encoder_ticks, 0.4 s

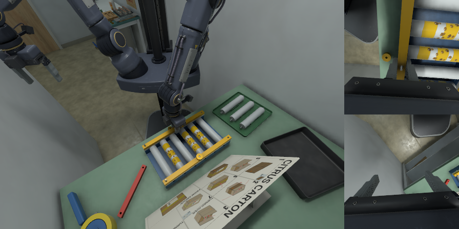R joints 15 -2 -4 101 -20 75 -15, 341 -392 1129, 0 0 -100, 0 100 0, 110. L joints -17 49 -3 111 -36 30 -9, 412 91 854, 0 0 -100, 84 55 0, 18. Torso joints 564. Base. Camera 810 135 1454, -63 -8 -78, -1 100 -9
2222,2024,2007,3198,1824,2904,1879,110,1860,2607,2019,3312,1634,2390,1950,18,564,0,0,2048

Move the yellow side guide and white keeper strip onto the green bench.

2222,2024,2007,3198,1824,2903,1879,110,1862,2550,2045,3315,1659,2447,1929,0,564,0,0,2048
